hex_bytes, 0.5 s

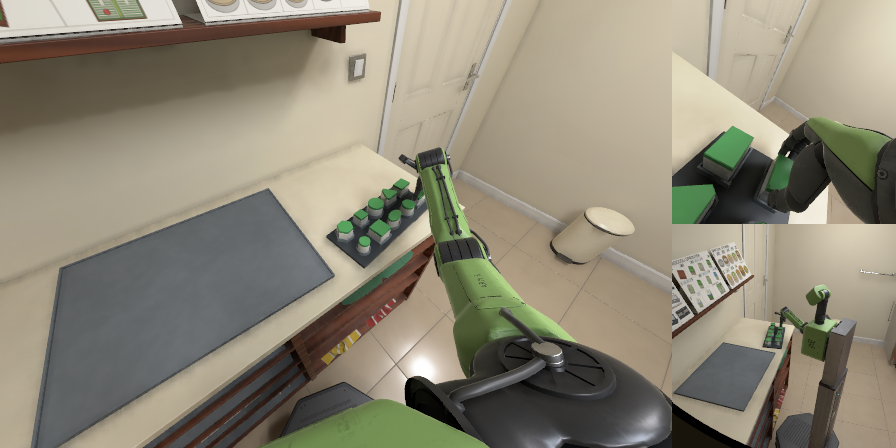R 310 532 635, -7 99 8, 72 -1 70, 48, tips 14 14 124, 24 76 125, 5 77 125, -10 43 56. Base. Head -18 48. Camera 593, 0 74 67, 100 0 0

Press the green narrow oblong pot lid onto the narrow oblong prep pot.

81D80A703800800800A77800800800800800800800800800800800800802800802800800
